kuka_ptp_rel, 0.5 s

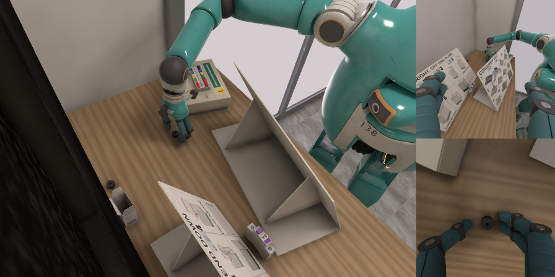R joints 7 84 -5 101 82 -80 -66, 353 -522 20, 1 0 -100, 19 98 1, 43, tips 0 -31 145, 12 29 146, -12 30 147. L joints 69 49 -4 93 -60 91 -123, 452 117 413, -9 -91 -40, -100 10 0, 126, tips 0 75 145, 12 -74 147, -12 -74 147. Torso joints 469. Base. Camera 818 -150 739, -55 -30 -78, -55 83 7

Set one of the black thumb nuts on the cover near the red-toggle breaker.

R: GRIP(28.9)
R: SET_thumb({thumb_x 0.0, thumb_y 8.0, thumb_z -0.1})
R: SET_index({index_x 0.0, index_y -7.4, index_z -0.1})
R: SET_middle({middle_x 0.0, middle_y -9.4, middle_z 0.5})
